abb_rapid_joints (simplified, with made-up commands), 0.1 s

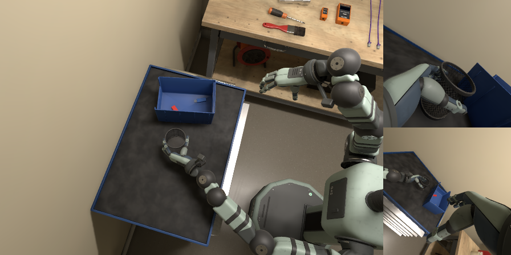R joints 161 -9 1 31 63 -95 -55, 474 -179 374, 0 0 -100, 100 0 0, 81, tips 13 -10 103, 18 89 104, 3 90 105, -11 90 102. L joints 79 7 121 49 20 16 -26, 767 -54 60, 37 -92 -15, -91 -39 12, 78, tips 12 8 104, 18 -85 105, 4 -82 106, -10 -86 102. Torso joints 622. Camera 625 271 1087, 9 -36 -93, -96 -28 2
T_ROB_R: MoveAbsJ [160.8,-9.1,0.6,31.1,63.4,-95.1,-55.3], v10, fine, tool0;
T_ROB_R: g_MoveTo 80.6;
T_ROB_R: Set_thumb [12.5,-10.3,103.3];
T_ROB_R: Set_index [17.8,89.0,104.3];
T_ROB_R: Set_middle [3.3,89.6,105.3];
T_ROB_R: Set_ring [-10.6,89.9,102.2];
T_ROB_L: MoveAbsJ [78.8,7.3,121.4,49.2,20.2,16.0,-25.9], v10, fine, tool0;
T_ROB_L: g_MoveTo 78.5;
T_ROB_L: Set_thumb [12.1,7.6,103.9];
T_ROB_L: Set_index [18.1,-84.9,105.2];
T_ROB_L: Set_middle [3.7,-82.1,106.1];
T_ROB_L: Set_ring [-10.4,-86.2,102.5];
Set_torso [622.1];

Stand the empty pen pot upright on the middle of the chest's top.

T_ROB_R: MoveAbsJ [160.7,-9.1,0.5,30.9,63.2,-95.1,-55.2], v10, fine, tool0;
T_ROB_L: MoveAbsJ [78.8,7.1,121.3,48.6,20.2,15.7,-26.0], v30, fine, tool0;
T_ROB_L: g_MoveTo 71.3;
T_ROB_L: Set_thumb [12.2,5.2,104.4];
T_ROB_L: Set_index [18.2,-84.2,105.2];
T_ROB_L: Set_middle [3.7,-80.6,106.0];
T_ROB_L: Set_ring [-10.4,-86.3,102.5];
